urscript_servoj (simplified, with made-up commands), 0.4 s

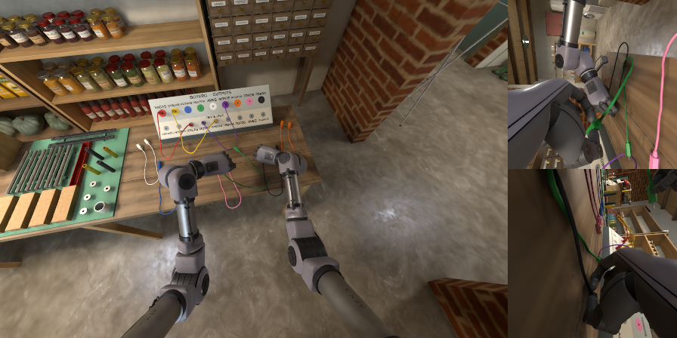R joints 28 -11 69 41 -56 -113, 677 -39 825, 73 12 -67, 0 99 17, 0, tips 15 35 109, 22 57 110, 5 44 74, -11 40 66, -27 38 59. L joints 13 -6 115 40 -83 -96, 563 112 945, 74 -13 -66, 6 99 -13, 4, tips 16 -31 109, 22 -55 109, 5 -45 63, -12 -43 56, -28 -41 50. Torso joints 445. Base. Head 0 63. Camera 223 0 1538, 46 0 -89, 0 -100 0
right: servoj([0.4914, -0.1983, 1.2127, 0.7178, -0.9724, -1.9636])
right: rq_move(255)
right: set_thumb([0.015, 0.035, 0.109])
right: set_index([0.022, 0.057, 0.110])
right: set_middle([0.005, 0.044, 0.074])
right: set_ring([-0.011, 0.040, 0.066])
right: set_little([-0.027, 0.038, 0.059])
left: servoj([0.2326, -0.1049, 2.0065, 0.7000, -1.4436, -1.6761])
left: rq_move(245)
left: set_thumb([0.016, -0.031, 0.109])
left: set_index([0.022, -0.055, 0.109])
left: set_middle([0.005, -0.045, 0.063])
left: set_ring([-0.012, -0.043, 0.056])
left: set_little([-0.028, -0.041, 0.050])
set_torso([0.445])
set_base([0.000, 0.000, 0.0000])
set_head([-0.0014, 1.0985])

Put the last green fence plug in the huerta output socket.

right: servoj([0.4801, -0.1997, 1.2415, 0.7056, -0.9880, -1.9510])
right: set_thumb([0.015, 0.037, 0.109])
right: set_index([0.021, 0.051, 0.110])
right: set_middle([0.005, 0.044, 0.075])
right: set_ring([-0.011, 0.040, 0.067])
left: servoj([0.2318, -0.1059, 2.0078, 0.6993, -1.4446, -1.6759])
left: rq_move(255)
left: set_thumb([0.018, -0.041, 0.104])
left: set_index([0.021, -0.047, 0.105])
left: set_ring([-0.012, -0.043, 0.055])
left: set_little([-0.028, -0.041, 0.051])
set_base([0.000, 0.000, -0.0001])
